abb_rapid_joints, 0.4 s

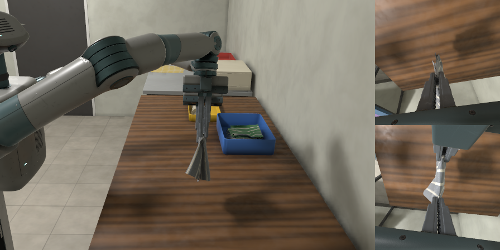R joints 123 2 -114 63 -63 104 -37, 665 -58 269, -1 -34 -94, 100 -2 0, 3. L joints 112 30 -104 85 132 -63 -44, 664 35 207, -1 -56 -83, 100 -2 0, 8. Torso joints 568. Base. Camera 613 -1010 676, 0 93 -37, 100 1 2
T_ROB_R: MoveAbsJ [123.1,1.9,-114.0,62.5,-62.7,104.1,-37.2], vmax, fine, tool0;
T_ROB_R: g_MoveTo 3.0;
T_ROB_L: MoveAbsJ [111.7,30.0,-103.7,85.0,131.6,-63.4,-44.1], vmax, fine, tool0;
T_ROB_L: g_MoveTo 7.7;
Set_torso [567.6];
Set_base [0.0,0.0,0.0];

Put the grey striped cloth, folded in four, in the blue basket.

T_ROB_R: MoveAbsJ [123.0,-3.9,-119.4,60.0,-66.8,111.2,-39.0], vmax, fine, tool0;
T_ROB_R: g_MoveTo 1.1;
T_ROB_L: MoveAbsJ [103.1,33.2,-98.9,88.6,135.7,-52.0,-49.4], vmax, fine, tool0;
T_ROB_L: g_MoveTo 5.0;
